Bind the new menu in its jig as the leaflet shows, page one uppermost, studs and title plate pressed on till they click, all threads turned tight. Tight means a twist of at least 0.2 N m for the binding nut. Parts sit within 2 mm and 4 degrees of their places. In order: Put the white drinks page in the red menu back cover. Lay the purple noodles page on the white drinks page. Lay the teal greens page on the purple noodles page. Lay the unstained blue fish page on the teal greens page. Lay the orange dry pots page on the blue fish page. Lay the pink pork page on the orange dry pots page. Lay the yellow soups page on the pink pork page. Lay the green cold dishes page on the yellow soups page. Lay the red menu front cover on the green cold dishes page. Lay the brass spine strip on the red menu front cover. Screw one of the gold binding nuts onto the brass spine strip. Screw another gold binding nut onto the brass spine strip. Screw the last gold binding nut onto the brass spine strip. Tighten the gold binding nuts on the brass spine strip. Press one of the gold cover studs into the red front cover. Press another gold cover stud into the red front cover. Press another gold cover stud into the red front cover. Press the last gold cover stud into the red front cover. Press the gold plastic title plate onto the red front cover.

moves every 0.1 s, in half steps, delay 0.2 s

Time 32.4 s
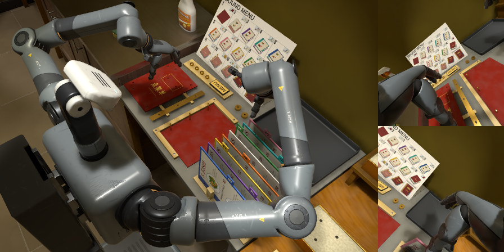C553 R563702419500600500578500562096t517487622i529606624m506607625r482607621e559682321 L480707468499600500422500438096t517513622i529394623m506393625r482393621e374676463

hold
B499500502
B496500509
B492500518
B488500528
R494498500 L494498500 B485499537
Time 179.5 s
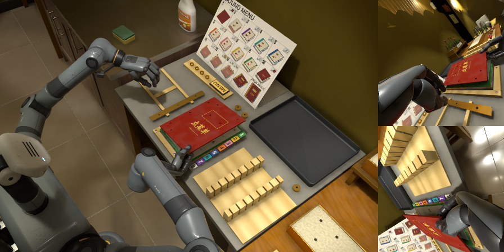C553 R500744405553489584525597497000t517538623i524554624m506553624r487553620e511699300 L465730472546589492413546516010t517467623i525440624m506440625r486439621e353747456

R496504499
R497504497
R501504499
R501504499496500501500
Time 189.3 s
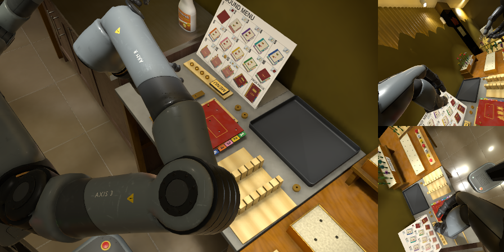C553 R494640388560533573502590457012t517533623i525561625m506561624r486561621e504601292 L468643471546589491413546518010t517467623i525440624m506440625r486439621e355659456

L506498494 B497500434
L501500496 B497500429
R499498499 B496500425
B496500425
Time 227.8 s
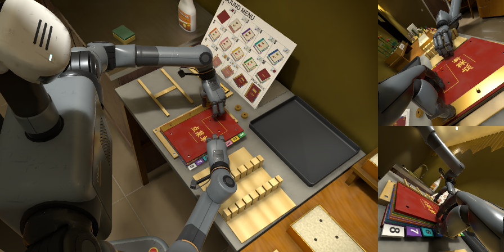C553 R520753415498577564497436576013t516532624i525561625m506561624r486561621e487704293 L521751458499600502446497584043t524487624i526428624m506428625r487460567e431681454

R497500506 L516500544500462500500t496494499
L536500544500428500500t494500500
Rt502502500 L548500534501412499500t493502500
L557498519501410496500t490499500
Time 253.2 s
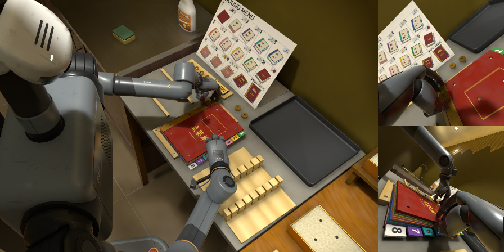C553 R520753415498576564498436576012t517533624i525561625m506561624r486561621e487704294 L520752469498600501418499443035t516475623i526421626m506428624r487460566e413693439

Li498524494
Lt505485497i498525493
Li498526493
L504500493t506485497
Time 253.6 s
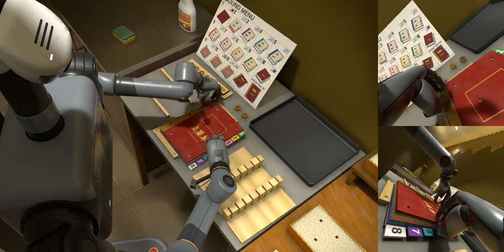C553 R520754415498577564498436577012t517532624i525561625m506561624r486561621e487704294 L520752469498600502418499443036t515478623i526423625m506428624r487460566e413694439

L508500497i498527492
L513500498i498527492
L516500501i498527491
Rt501503500 L517500503t507481496
L513500504t507478496
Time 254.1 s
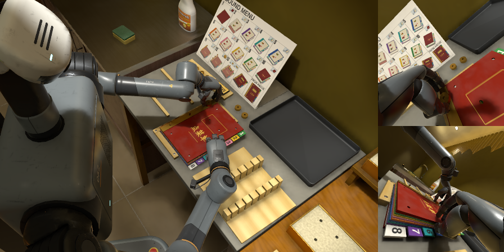C553 R520753415498577564497436576012t517532623i525561625m506561624r486561621e487704294 L521752470497600502418499443038t515482624i526427625m506428624r487460566e415694440

L507500504t508474496
L506500508t507474496i501488505
Rt501503499 L506500511t507474495i501483506
Lt506473495i502481506
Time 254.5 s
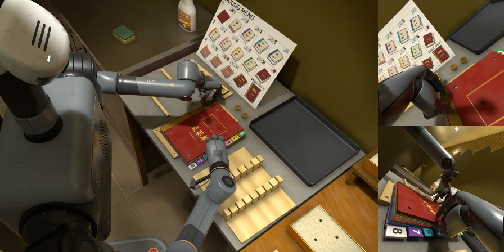C553 R519753415498576564497435576012t516532624i525561625m506561624r486561621e487704294 L522752470497600501418498443029t516484624i524449618m506428624r487460566e416693440

Lt504473494i501490502
Rt502503499 Lt504473494
Lt503473494i500496500
Lt503473494
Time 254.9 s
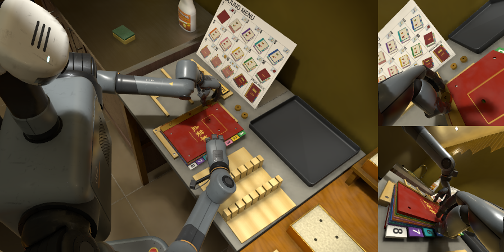C553 R519753415498576565497435576012t516533624i525561625m506561624r486561621e487704294 L521752471497600501418498444036t519482624i526431624m506428624r487460566e415693441

Lt503472494i500497501
Lt503472494
Lt503472494
Lt503472493
Lt503472493
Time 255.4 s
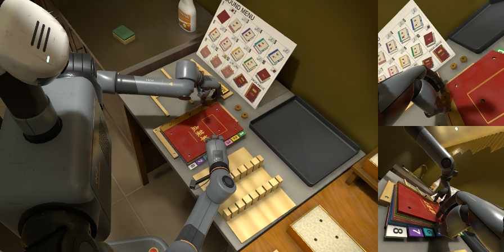C553 R519753415498576565497435576012t516533623i525561625m506561624r486561621e487704294 L521751471497600501418498444037t518482624i526428625m506428624r487460566e415693441

L506502503t503472493
Rt502502500 L499502496
L499502493
L500502494i500502500
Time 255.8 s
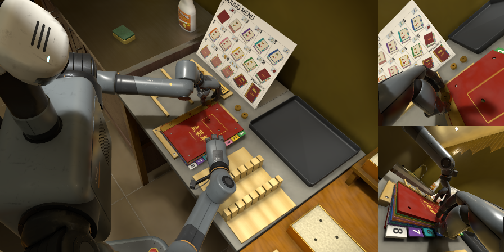C553 R519753415498576565497435576012t516533623i525561625m506561624r486561621e487704294 L521751470497600501418498444036t516481624i526428625m506428624r487460566e414693440

Rt502503500 Li500503499
Lt505482494i500504499
Lt505484494i500505499
Lt505486495i500504500
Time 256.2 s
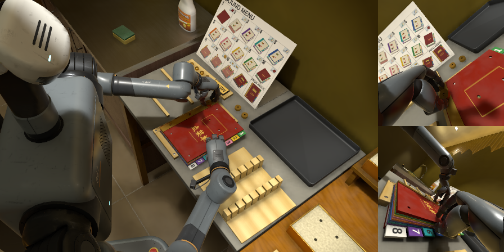C553 R520753415498576565497435576012t517532624i525561625m506561624r486561621e487704294 L519751469498600502418499443029t516472623i526424625m506428624r487460566e412693439

Lt505488496i500505500
Rt502503499 Lt505489496
Lt505489497
L510502496t505490497
Rt501502499 L514502494t505491498i500503500
L514502494t505491498
